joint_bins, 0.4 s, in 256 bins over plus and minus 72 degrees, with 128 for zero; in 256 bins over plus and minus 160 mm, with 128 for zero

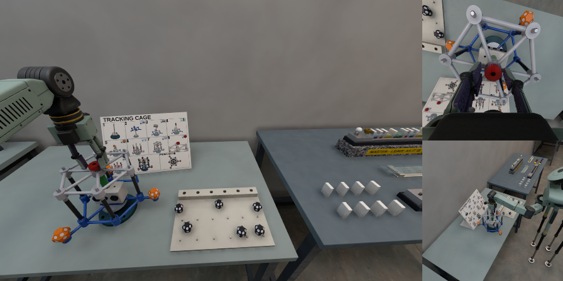R joints -74 116 82 82 64 100 -13, 701 250 249, 0 -1 -100, 0 100 -1, 45. Torso joints 620. Base. Camera 242 -22 581, 81 -21 -55, -25 -97 0

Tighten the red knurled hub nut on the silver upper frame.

128 127 126 129 130 129 48 95 128 128 128 128
